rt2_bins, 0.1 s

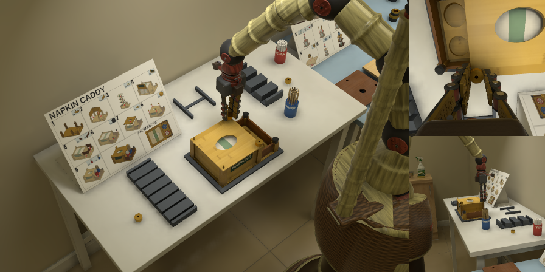R 517 294 125, 0 0 -100, -25 97 0, 23. Base. Camera -621 863 1447, 61 -25 -75, -38 -92 0

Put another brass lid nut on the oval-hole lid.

0 128 128 128 128 128 89 231 128 128 128
